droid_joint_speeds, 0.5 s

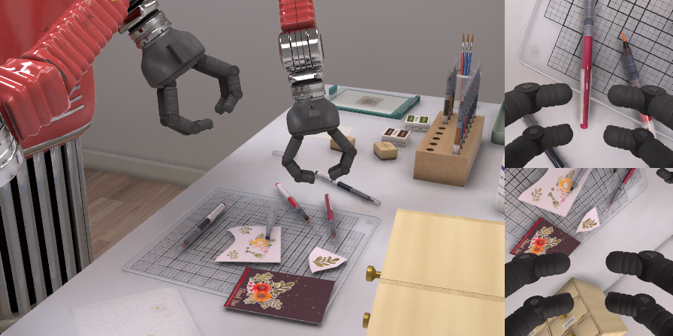R joints 82 12 -70 122 52 -102 32, 450 76 977, 50 27 -82, 29 84 46, 25, tips 18 -21 131, 18 20 131, -18 20 131, -18 -20 131. L joints -52 127 33 116 81 -41 95, 507 301 811, 27 -10 -96, -81 -56 -17, 25, tips 18 21 130, 18 -20 131, -18 -20 131, -18 20 130. Torso joints 361. Camera 1033 -652 1304, -53 75 -40, 81 58 -1

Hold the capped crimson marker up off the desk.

[0.00, 0.00, 0.00, 0.00, 0.00, 0.00, 0.00, 0.80, 0.000, 0.000, 0.000, 0.000, 0.000, 0.000, 0.000, 0.000, 0.000, 0.000, 0.000, 0.000, -0.28, 0.31, 0.09, -0.49, 0.65, -0.28, -0.52, 0.80, 0.000, 0.000, 0.000, 0.000, 0.000, 0.000, 0.000, 0.000, 0.000, 0.000, 0.000, 0.000, 0.000]
